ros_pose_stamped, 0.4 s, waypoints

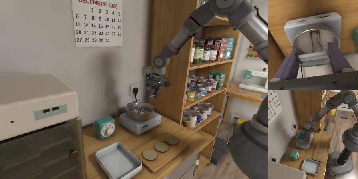R 560 139 1122, 23 0 -97, -1 100 0, 60. Camera 11 742 1439, 72 -62 -32, -64 -76 2
pose: {position: {x: 0.5604, y: 0.1390, z: 1.1218}, orientation: {x: -0.004, y: 0.993, z: -0.002, w: 0.118}}
gripper: {position: 0.0600}

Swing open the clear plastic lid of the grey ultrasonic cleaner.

pose: {position: {x: 0.6220, y: 0.1390, z: 1.1892}, orientation: {x: 0.001, y: 0.986, z: -0.003, w: 0.169}}
gripper: {position: 0.0570}
